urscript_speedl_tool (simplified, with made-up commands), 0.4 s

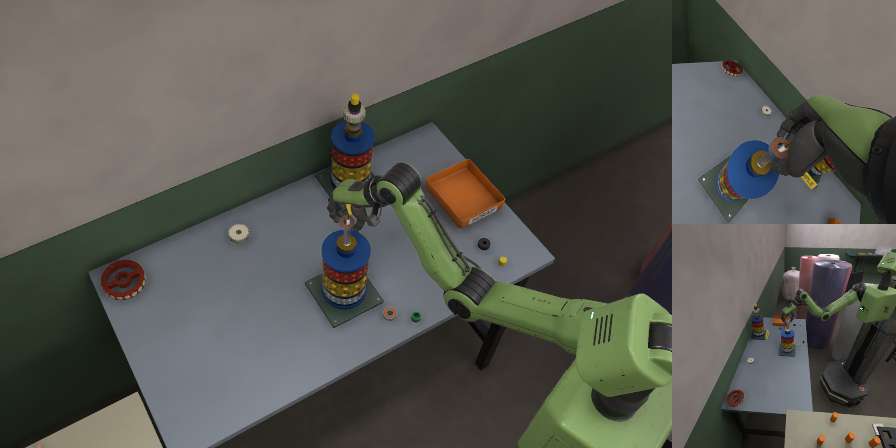R 47 1270 919, -1 100 0, -79 -1 61, 32, tips 15 22 124, 24 70 126, 6 69 125, -10 42 56. Base. Camera 1590, 1 81 58, 100 -2 0

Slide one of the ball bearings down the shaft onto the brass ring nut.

speedl(in_tool([0.002, -0.001, -0.011, 0.00, 0.01, 0.00]), a=5)
rq_move(166)
set_thumb([0.000, 0.003, 0.000])
set_index([0.000, 0.000, 0.000])
set_middle([0.000, 0.000, 0.000])
set_ring([0.000, 0.000, 0.000])
set_base([0.000, 0.000, 0.000])
